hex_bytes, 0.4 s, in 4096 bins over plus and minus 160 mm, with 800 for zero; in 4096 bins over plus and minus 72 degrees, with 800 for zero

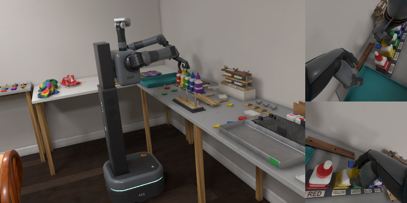R 225 527 2555, 0 100 0, 100 0 -9, 33, tips 16 21 124, 26 70 125, 6 71 125, -14 43 56. L 151 434 2744, 0 100 0, -98 1 17, 44, tips 17 -17 123, 26 -77 125, 6 -77 124, -13 -40 67. Base. Camera 669, -3 29 96, 100 10 0

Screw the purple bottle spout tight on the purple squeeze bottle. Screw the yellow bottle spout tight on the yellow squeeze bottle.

78383156D80180273F8BC80D7D280080684B8028008408007FF7F284080180A7FC8008008008B7800800800800800800800800800800800800800800800
